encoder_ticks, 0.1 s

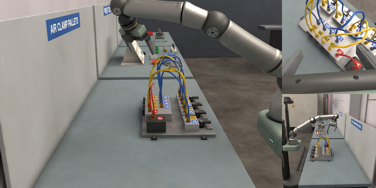R joints -8 52 -38 38 -3 109 109, 626 -140 333, -36 -43 -83, -77 64 0, 110. Torso joints 485. Base. Camera 587 1189 552, 3 -95 -30, -100 -3 -2
1954,2638,1617,2477,2014,3292,3283,110,485,0,0,2048

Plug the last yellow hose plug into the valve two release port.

done
